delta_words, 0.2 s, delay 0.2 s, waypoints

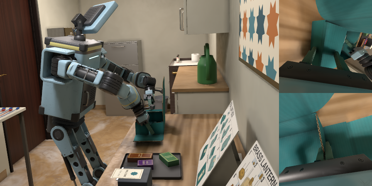R 40 592 1645, 46 88 -6, -12 -1 -99, 2. L 47 527 1877, 0 81 -58, -16 -58 -80, 60. Base. Camera 612, -1 21 98, 100 6 0

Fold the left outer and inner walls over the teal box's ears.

R down 4 away 1 tipaway 0 close 2 L left 2 down 20 near 1 tipaway 15 ccw 2 tipright 8 close 9 B500500500
